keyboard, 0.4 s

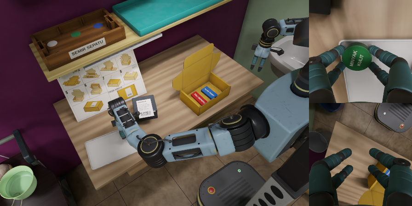R 489 850 910, 0 100 0, -47 0 -88, 30, tips 19 -23 131, 19 23 131, -19 23 131, -19 -23 131. L -203 1002 622, 0 100 2, 38 2 -92, 41, tips 18 22 131, 19 -35 130, -19 -37 131, -19 24 131. Base. Camera 1786, -4 78 63, 100 5 0

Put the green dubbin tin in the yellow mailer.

R> a1 L> r59 e7 x15
